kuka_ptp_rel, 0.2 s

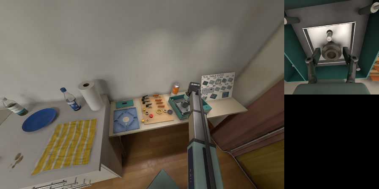R joints -30 90 164 164 0 -90 -30, 735 387 62, 0 -1 -100, -86 51 -1, 66. Torso joints 596. Base. Camera 10 230 789, 48 53 -70, 74 -67 0

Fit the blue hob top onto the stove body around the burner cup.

PTP_REL {A1 -0.07, A2 1.32, A3 -0.2, A4 -0.2, A5 0.01, A6 -1.30, A7 0.55}
